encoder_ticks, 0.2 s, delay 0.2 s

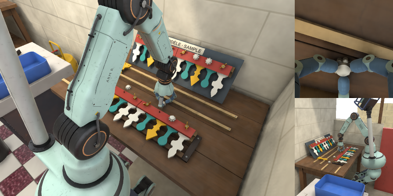R joints 2 21 120 1 29 99, 389 -18 10, 0 0 -100, -22 -98 0, 22, tips 0 -19 133, 17 10 133, -16 9 133. Torso joints 184. Base. Camera -145 -326 676, 55 43 -71, 60 -80 -2
2076,2288,3410,2058,2373,3180,22,0,-19,133,17,10,133,-16,9,133,184,0,0,2048

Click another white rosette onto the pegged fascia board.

2076,2288,3410,2059,2374,3180,3,0,-16,131,11,7,130,-11,7,130,184,0,0,2048
